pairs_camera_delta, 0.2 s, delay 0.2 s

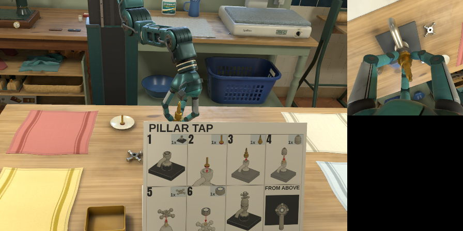R 14 7 1015, -22 85 48, -72 -47 52, 29, tips 0 -24 151, 20 12 151, -18 11 151. Base. Camera 716, 7 -83 -55

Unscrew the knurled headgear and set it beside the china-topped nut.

position x=-1 y=-1 z=+0 rotation rx=+2.1 ry=-26.4 rz=-17.2 grip=-15 thumb thumb_x=+0 thumb_y=+9 thumb_z=-4 index index_x=-12 index_y=-7 index_z=-6 middle middle_x=+11 middle_y=-6 middle_z=-5 | base forward=+0 left=+0 turn_left=+0.0
